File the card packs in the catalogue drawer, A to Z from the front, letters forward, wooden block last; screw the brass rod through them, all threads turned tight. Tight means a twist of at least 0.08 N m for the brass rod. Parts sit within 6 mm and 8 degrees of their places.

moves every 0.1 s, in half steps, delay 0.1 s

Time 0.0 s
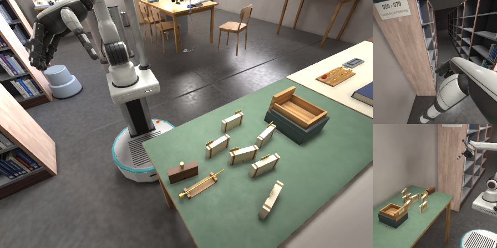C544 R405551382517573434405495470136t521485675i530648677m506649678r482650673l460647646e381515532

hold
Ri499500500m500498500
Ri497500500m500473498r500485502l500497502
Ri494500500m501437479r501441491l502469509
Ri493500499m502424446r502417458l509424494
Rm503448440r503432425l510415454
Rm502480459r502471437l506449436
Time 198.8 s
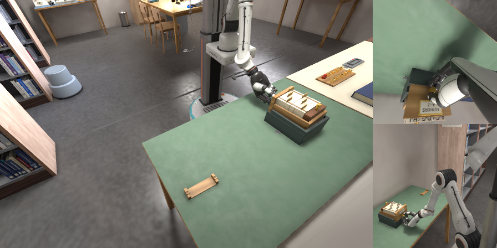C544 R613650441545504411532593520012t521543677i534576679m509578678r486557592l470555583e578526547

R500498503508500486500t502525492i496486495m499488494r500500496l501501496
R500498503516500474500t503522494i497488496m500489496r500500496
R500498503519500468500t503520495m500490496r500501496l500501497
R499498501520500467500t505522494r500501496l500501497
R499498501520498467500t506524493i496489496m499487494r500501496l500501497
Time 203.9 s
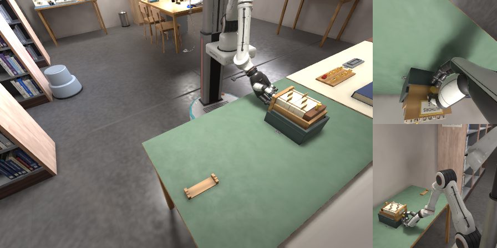C544 R614649441546503411534592521028t522542676i533592678m509589678r486558594l470556584e577527546

Rt500498500i500497500m500495500
Ri500496500m500495500
R499500501500500500500m500495500
Ri500496500m500495500
Ri500496500m500495500
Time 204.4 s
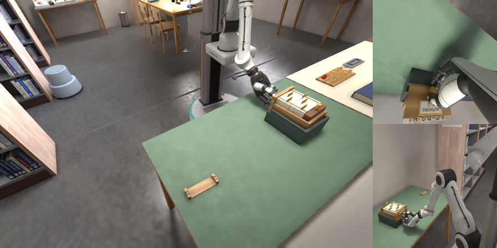C544 R614650441545503411532593520023t521540676i533587678m509581678r486558594l470556584e578526547

Ri500496500m500495500
Ri500496500m500499499
Ri500496500m500500499
R500496500i500496500
Ri500496500
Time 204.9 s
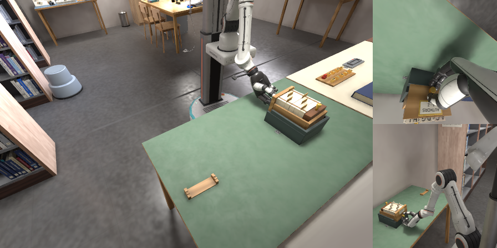C544 R614650441545503411532593520018t522540676i533580678m509578678r486558594l470556584e578526547

Ri500496500
Ri500495500
Rt500508499i499498499m500497499r500500499
Rt501518496i498494497m499492497r500500496l500500497
Rt502525493i497490495m499489494l501500496
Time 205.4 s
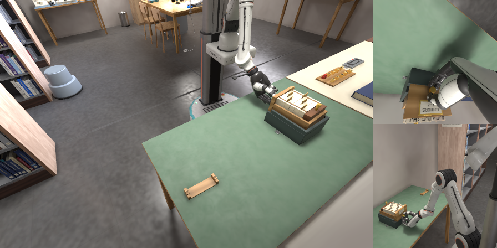C544 R614650441545503411532593520015t522541676i534577678m509578678r486558594l470555584e578526547

Rt502518495i498491496m499491495r500500496
Rt502518495i498490497m500490496r500500496l501501496
Rr500500496
Rr499501496l501501497
Rr499501496l500501497
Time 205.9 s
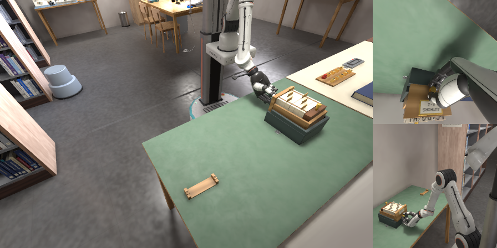C544 R614649441545503411532593520012t522544676i533576678m509577678r486557587l470556578e578526547

hold
R500498503507500490500t501519495r500501496l500501497
R500498503515500478500
R499498501519500471500i498491496r500501497l500501498
R499496501520500467500t503519495m499490495r499502498l500501498
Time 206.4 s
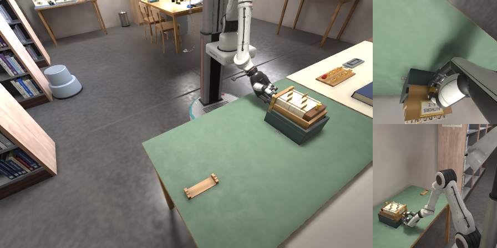C544 R614650441545505411542587526012t520543676i533576678m509577678r486559581l469558574e575528545

R499496501519500465500t505521494m499489494
R499496501517498467500t506522494m499487494r499502499
R499498501513498477500t507519494i498493497m499488494
Rt509522494i498492497m498486493
R500498503500500497500t510525492i498491496m498484492
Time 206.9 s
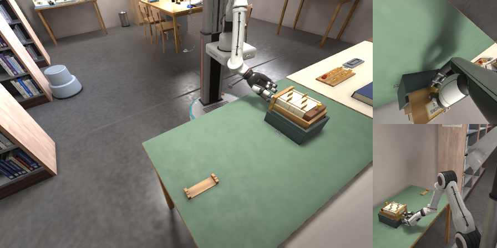C544 R614649441547507412561569539011t516544676i533575677m510579678r485561579l469559572e571531541

Rt511526492i497490496
hold
R500498503504500493500t512526492m499484492
R500498503511502483500
R500498503513502477500
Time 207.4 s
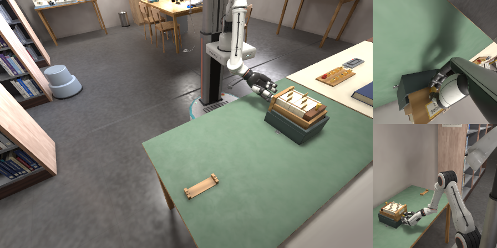C544 R614649441548507412563567540011t516545676i533575677m509578678r485561579l469559572e571532541

R499496501513500477500
R499496501513500477500t514527492
R499498501512500476500
R499498501508500483500t516526492
Rm498483491
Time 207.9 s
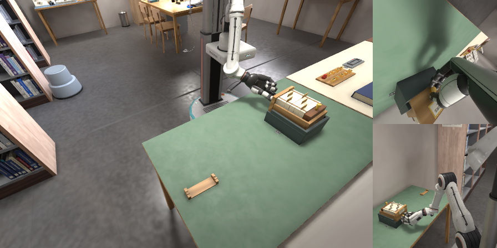C544 R614649441549508413576546547010t514545676i533575677m509578678r485561579l469559572e567537537

Rt518526492
R499498501500500497500
Rt519526492
Rt515523493m500485493
Rt508511498i499495498m500493497
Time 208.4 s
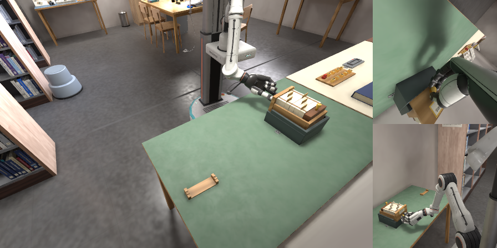C544 R614649441549508413576545547010t515546676i533575677m507578678r485561579l469559572e567537536

Rt500499500i500501500m501500500l500500501
Rt500499500m500501500l500500501
Rt500499500i500502500m500501500l501500500
Rt501498500i500502500m499502500l501500500
Rt501497500i500503500m500504500
Rt504491500i501515500m500514499r501497504l501497504
Rt505493500i500516500m501514499r501495506l500498504
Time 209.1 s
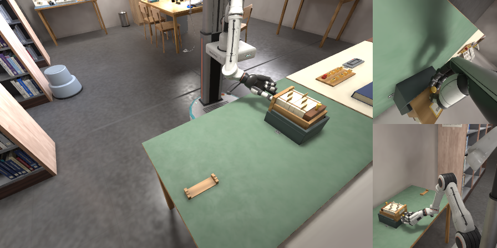C544 R614649441549508413577544547017t515542676i534579678m507581678r485561579l469559572e567538536

Rt505497501m501509500r500500507l501498508
Rt503503500i499504500m501502500r500499505l501499505
Rt502503500m501500500l501500502
Rt501502500r500500503l501500502
Rr500500503l501500502
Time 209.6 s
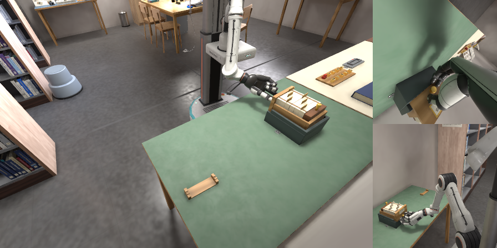C544 R614649441549508413577544547035t521538676i533594678m508594678r486557588l469556580e567538536

Rr500500503l500500502
R500498503r500500503l500500502
R495498512r500500503l500500502
R487498523
R477492536
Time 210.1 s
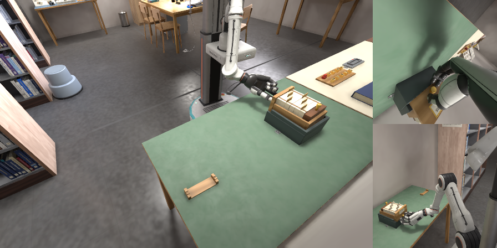C544 R614649442549508413577544547035t521539676i533594678m509594678r486557593l469556584e567537536

R472486548t500498500i500502500m500502500
R471470552t500492500i500508500m500508500
R469448551t500487500i500513500m500513500
R472436545t500484500i500516500m500516500
R473434543t500483500i500516500m500516500
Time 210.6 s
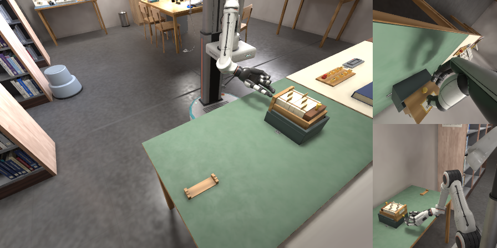C544 R606643454549508413577544547050t521531676i533602678m509602678r486557594l469556584e563529545

R476436541t500483500i500516500m500517500
R479444535t500483500i500517500m500517500
R485460525t501483500i500517500m500517500
R492474514t501483500i500515500m500517500
R496488507t501485500i500516500m500516500
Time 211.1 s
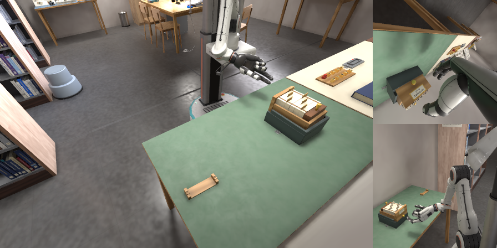C544 R600628463549508413577544547106t521503677i533631678m509630678r486557594l469556584e563519560

Rt500487498i500512499m500513500
R500498500i500506499
Ri500502499
Rt500499500
hold
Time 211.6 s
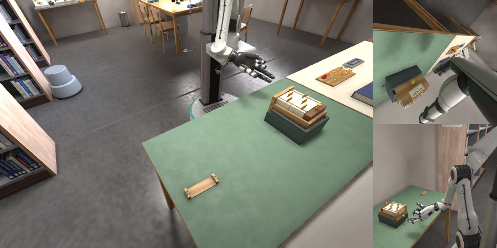C544 R599627464549508413577544547136t521485675i533645678m509649678r486557594l469556584e563518561

hold
hold
hold
hold
hold
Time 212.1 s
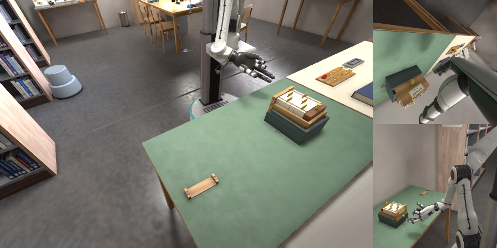C544 R599627464549508413577544547136t522484675i533644678m509649678r486557594l469556584e563518561

hold
hold
hold
hold
hold
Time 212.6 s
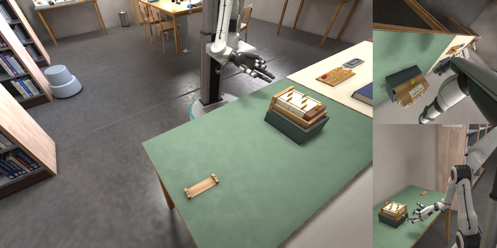C544 R599627464549508413577544547136t522484675i533644678m509649678r486557594l469556584e563518561

done
